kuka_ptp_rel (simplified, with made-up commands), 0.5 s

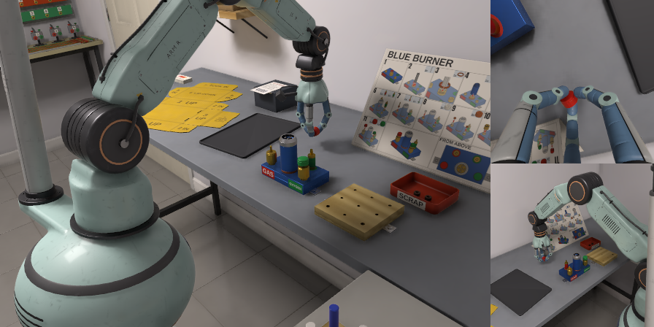R joints 5 40 80 1 53 -29, 567 -49 914, -1 0 -100, 91 41 -1, 12, tips 0 -15 147, 10 6 146, -14 8 146. Torso joints 276. Base. Camera -367 -664 1404, 64 61 -46, 65 -75 -9

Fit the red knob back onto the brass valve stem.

PTP_REL {A1 0.37, A2 -1.34, A3 1.46, A4 0.30, A5 -0.16, A6 -20.86}
GRIP(0.2)
